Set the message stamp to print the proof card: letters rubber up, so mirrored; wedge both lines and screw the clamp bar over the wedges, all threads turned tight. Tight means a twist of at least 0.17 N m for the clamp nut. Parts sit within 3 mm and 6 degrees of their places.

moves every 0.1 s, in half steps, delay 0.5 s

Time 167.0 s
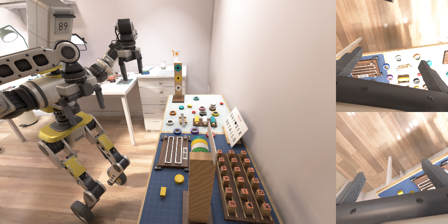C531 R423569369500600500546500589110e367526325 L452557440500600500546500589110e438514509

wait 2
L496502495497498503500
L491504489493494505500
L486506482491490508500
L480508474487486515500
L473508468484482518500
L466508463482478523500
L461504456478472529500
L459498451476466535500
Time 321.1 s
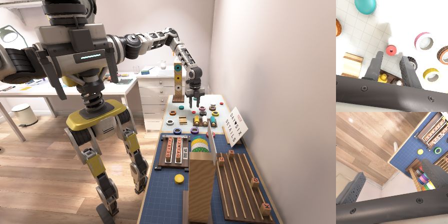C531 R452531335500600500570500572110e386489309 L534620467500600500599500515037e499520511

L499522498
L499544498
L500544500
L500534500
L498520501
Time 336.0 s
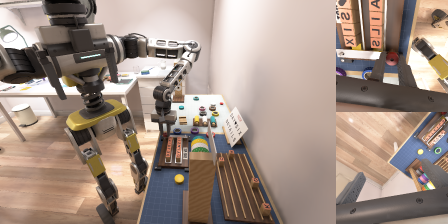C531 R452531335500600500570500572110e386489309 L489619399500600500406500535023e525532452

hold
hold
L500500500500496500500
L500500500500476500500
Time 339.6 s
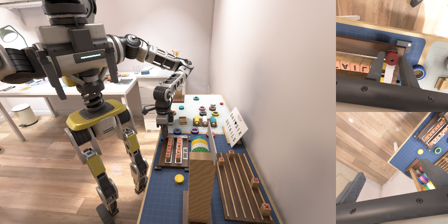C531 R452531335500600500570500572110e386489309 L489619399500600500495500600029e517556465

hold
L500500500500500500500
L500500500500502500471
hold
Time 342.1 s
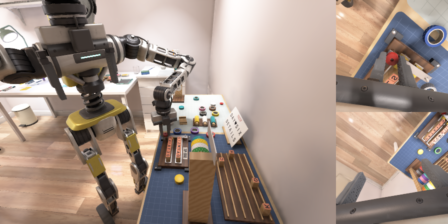C531 R452531335500600500570500572110e386489309 L489619399500600500599500511023e521549462

L500500500500602500500
L500500500500602500500
L500500500500600500500
L500500500500600500500
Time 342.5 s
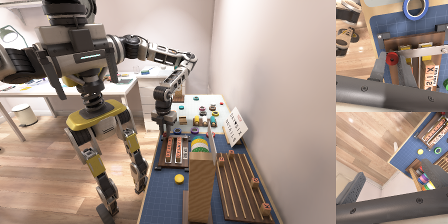C531 R452531335500600500570500572110e386489309 L488619399500600500584500446023e522546461

L500500500500602500500e506480489
L500500500500602500500
L500500500500600500500
L500500500500600500500
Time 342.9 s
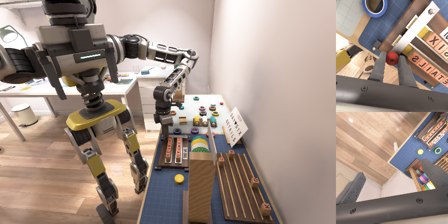C531 R452531335500600500570500572110e386489309 L488619399500600500513500401023e523542458

L500500500500600500500
L500500500500602500500e504480489
L500500500500602500500
L500500500500598500500
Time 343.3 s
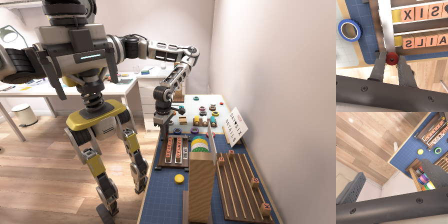C531 R452531335500600500570500572110e386489309 L488619399500600500440500420023e524538456

L500500500500582500500
L500500500500560500500
L500500500500532500500e500490491
L500500500500510500500
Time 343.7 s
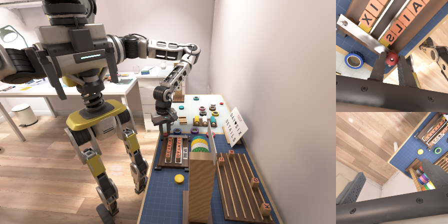C531 R452531335500600500570500572110e386489309 L489619399500600500403500475023e525535454

hold
hold
L500500500500500500510
L500500500500500500506
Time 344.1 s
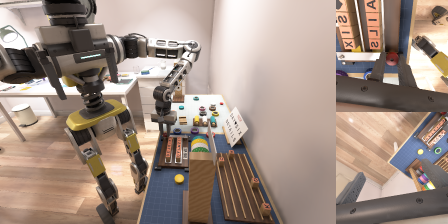C531 R452531335500600500570500572110e386489309 L489619399500600500407500535023e525532452

hold
hold
L500500500500488500500
L500500500500464500500
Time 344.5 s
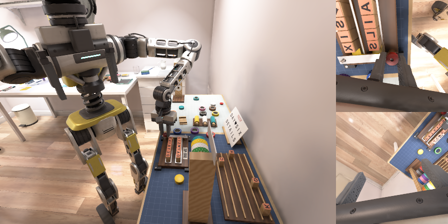C531 R452531335500600500570500572110e386489309 L489619399500600500408500540023e525532452

L500500500500438500500
L500500500500416500500
L500500500500404500500
L500500500500400500500
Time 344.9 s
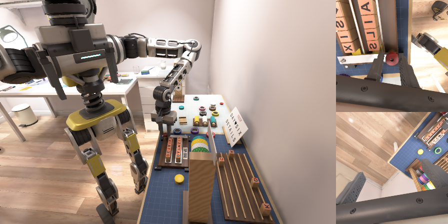C531 R452531335500600500570500572110e386489309 L488619399500600500408500539029e525532452

L500500500500400500500
L500500500500400500500e496514506
L500500500500400500500
L500500500499400498500
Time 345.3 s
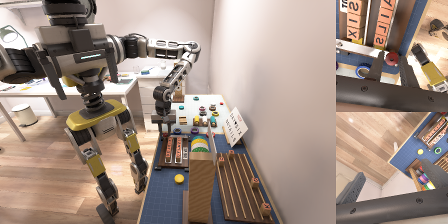C531 R452531335500600500570500572110e386489309 L488619399500600500401500488029e525535454

L500500500500398500500
L500500500500398500500
L501502502500400500500
L500502500500400500500e496512506
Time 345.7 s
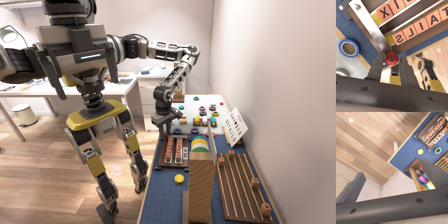C531 R452531335500600500570500572110e386489309 L488619399500600500430500429029e524538456

L500500500500400500500
L499498498500400500500
L500500500500398500500
L500500500500398500500
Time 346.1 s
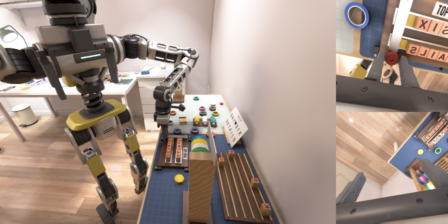C531 R452531335500600500570500572110e386489309 L489619399500600500510500400029e523543459

L500500500500400500500e496512506
L500500500500400500500
L500500500500400500500
L500502500500400500500
